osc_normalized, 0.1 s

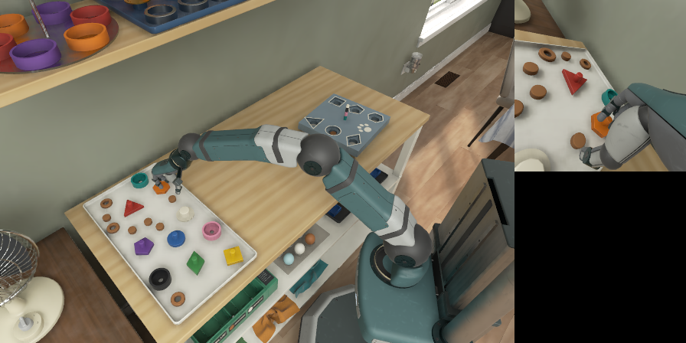R 771 -102 62, 0 0 -100, 99 -16 0, 31, tips 14 15 124, 15 78 125, 6 44 74. Base. Camera 315 545 898, 17 -67 -72, -97 -22 -2

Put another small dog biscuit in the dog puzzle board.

[-0.001, 0.006, -0.045, 0.000, 0.000, 0.000, 0.44, 0.006, 0.032, 0.000, 0.000, -0.032, 0.000, 0.000, 0.000, 0.000, 0.000, 0.000, 0.000]
